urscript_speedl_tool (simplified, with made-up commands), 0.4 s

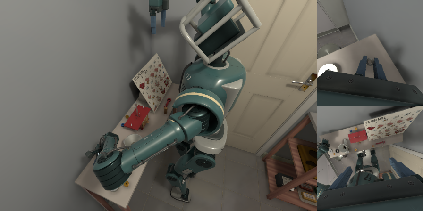R 0 221 776, 0 100 0, 37 0 93, 110. L -334 778 336, -50 82 -28, -48 1 88, 20. Base. Camera 839, 0 69 72, 100 0 0

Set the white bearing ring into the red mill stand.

right: speedl(in_tool([0.000, 0.000, 0.000, 0.00, 0.00, 0.00]), a=5)
right: rq_move(0)
left: speedl(in_tool([-0.033, 0.086, -0.148, -0.43, -0.01, 0.58]), a=5)
left: rq_move(223)
set_base([0.000, 0.000, 0.000])
